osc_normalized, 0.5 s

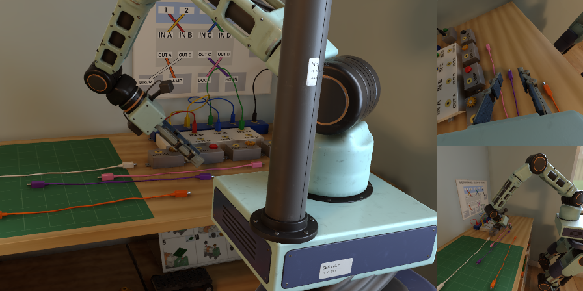R 478 64 68, -13 -72 -69, -98 18 0, 44. Base. Camera -597 453 501, 87 -37 -34, -37 -93 6

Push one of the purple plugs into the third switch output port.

[0.011, -0.113, -0.236, -0.014, 0.001, 0.001, 0.61, 0.000, 0.000, 0.000]
